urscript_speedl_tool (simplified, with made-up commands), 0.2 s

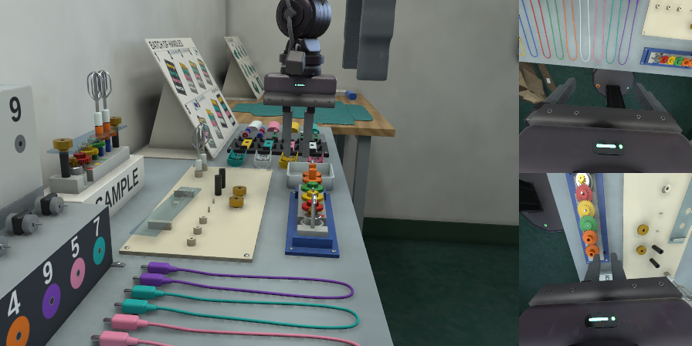R 65 181 736, -1 100 0, -100 -1 10, 19. L 86 18 393, 0 100 0, 9 0 100, 110. Base. Camera 1082, 1 29 96, 100 -2 0

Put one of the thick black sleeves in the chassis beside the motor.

right: speedl(in_tool([-0.035, 0.231, 0.000, 0.00, 0.00, 0.00]), a=5)
right: rq_move(202)
left: speedl(in_tool([0.002, 0.001, 0.001, 0.00, 0.00, 0.00]), a=5)
left: rq_move(0)
set_base([0.000, 0.000, 0.00])
